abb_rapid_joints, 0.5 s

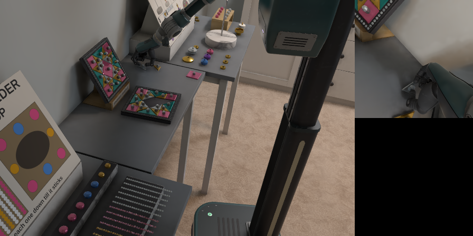R joints 43 70 -89 77 33 -7 56, 492 -443 809, 6 1 -100, 100 3 6, 8, tips 18 30 106, 18 63 108, 6 44 74, -10 40 66, -22 39 59. Torso joints 827. Base. Camera 333 1042 1640, -1 -80 -60, -100 -5 8
MoveAbsJ [42.8,70.2,-88.5,77.1,32.7,-6.9,56.1], vmax, fine, tool0;
g_MoveTo 8.4;
Set_thumb [17.8,30.2,106.5];
Set_index [18.3,63.5,108.1];
Set_middle [5.7,43.8,74.4];
Set_ring [-9.7,40.5,66.0];
Set_little [-21.7,39.5,59.2];
Set_torso [826.9];
Set_base [0.0,0.0,0.0];

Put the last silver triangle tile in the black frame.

MoveAbsJ [41.7,69.3,-87.6,75.9,32.2,-6.4,56.2], vmax, fine, tool0;
g_MoveTo 0.0;
Set_thumb [17.8,35.2,106.5];
Set_index [19.3,53.5,108.3];
Set_middle [5.7,43.8,74.5];
Set_ring [-9.8,40.3,65.7];
Set_little [-21.6,39.5,59.3];
Set_base [-0.1,0.0,0.0];
